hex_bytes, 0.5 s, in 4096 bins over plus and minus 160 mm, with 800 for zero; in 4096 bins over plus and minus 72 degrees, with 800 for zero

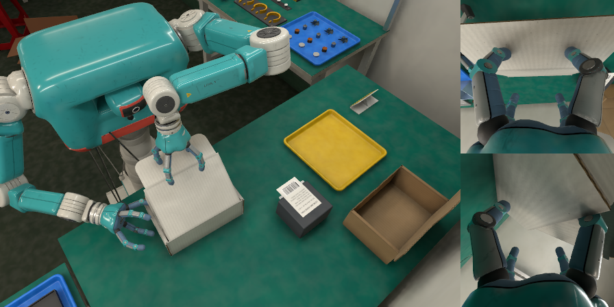R -223 850 370, 97 13 -20, 12 -99 -5, 106, tips 0 -59 123, 62 0 122, 0 60 123, -60 0 123. L -131 718 486, 9 98 -16, 27 14 95, 105, tips 0 60 123, 58 0 123, 0 -59 124, -59 0 123. Base. Camera 941, 0 81 59, 100 0 0

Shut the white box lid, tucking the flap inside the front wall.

80080080080080080029C8008008007EF80080F8008008008008008007B97AEAE98DF7197FD2A18008008008198007FF800800800800800800800800800
